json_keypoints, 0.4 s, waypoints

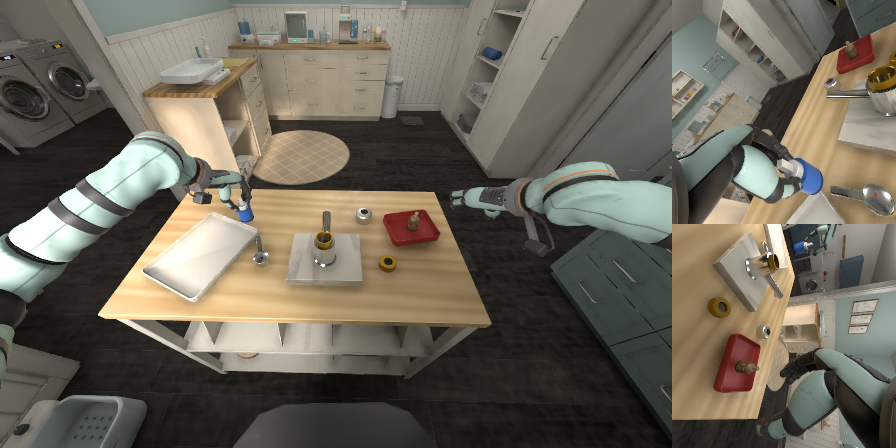R 518 -315 1002, 47 -33 -82, 57 82 0, 57, tips 12 5 105, 18 74 105, 3 74 106. L 568 227 983, 4 -2 -100, -87 49 -5, 16, tips 13 -24 104, 18 -55 105, 4 -52 105. Camera 152 -2 1353, 68 -1 -73, -1 -100 0
{"right": {"points": [461.3, -276.0, 1100.2, 496.0, -346.7, 1001.8, 539.9, -283.6, 1002.0], "thumb": [12.5, 4.6, 104.6], "index": [18.0, 74.1, 105.4], "middle": [3.5, 73.8, 105.6]}, "left": {"points": [563.2, 229.1, 1103.0, 552.3, 235.7, 982.3, 584.0, 217.6, 984.0], "thumb": [12.5, -24.4, 104.1], "index": [17.8, -55.2, 105.4], "middle": [3.6, -51.9, 104.7]}}

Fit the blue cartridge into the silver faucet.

{"right": {"points": [461.1, -276.8, 1100.0, 495.5, -348.1, 1001.8, 539.7, -284.0, 1001.6], "thumb": [12.5, 3.9, 104.6], "index": [17.9, 73.7, 105.4], "middle": [3.6, 73.4, 105.6]}, "left": {"points": [520.9, 76.3, 1104.6, 517.9, 80.4, 984.2, 530.8, 62.8, 985.3], "thumb": [13.9, -38.5, 100.0], "index": [17.0, -45.1, 102.5], "middle": [4.1, -48.7, 103.3]}}
